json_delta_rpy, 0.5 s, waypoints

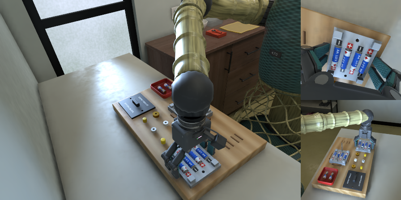R 811 304 40, 0 0 -100, 98 18 0, 112. Camera 982 591 504, -22 -77 -60, -93 35 -11

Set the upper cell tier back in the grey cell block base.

{"arm": {"position": {"x": 0.2, "y": -0.1, "z": -0.3}, "grip": 0.86}}
